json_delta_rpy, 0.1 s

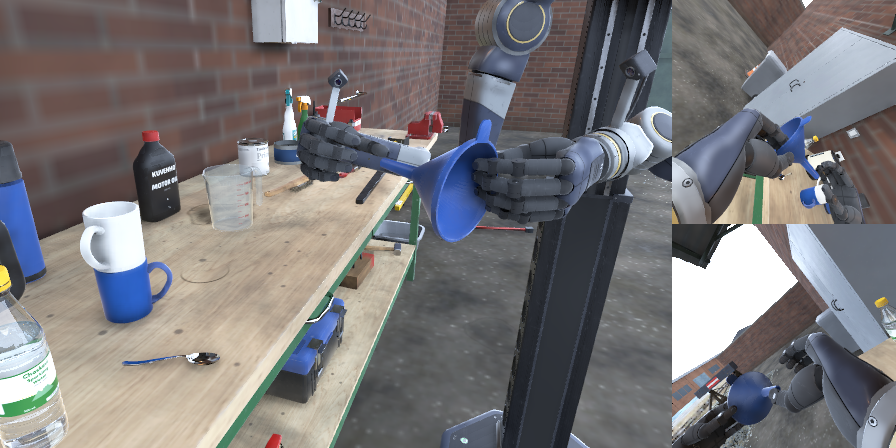R 449 -372 307, 48 88 -6, 86 -45 25, 42, tips 15 18 124, 21 75 125, 3 74 126, -13 73 121, -28 77 109. L 465 -226 300, 14 -99 -6, -98 -15 15, 0, tips 16 -38 124, 20 -54 125, 5 -52 125, -13 -55 121, -28 -63 109. Camera 989 -226 422, -88 -30 -36, -32 95 1

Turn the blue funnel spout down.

{"right": {"position": {"x": -0.1, "y": 0.7, "z": 5.2}, "rotation": {"roll": -3.1, "pitch": -1.2, "yaw": 1.2}, "little": {"little_x": 1.0, "little_y": -0.7, "little_z": 0.2}}, "left": {"position": {"x": 0.8, "y": 2.4, "z": 0.8}, "rotation": {"roll": 1.7, "pitch": -2.7, "yaw": -1.9}}}
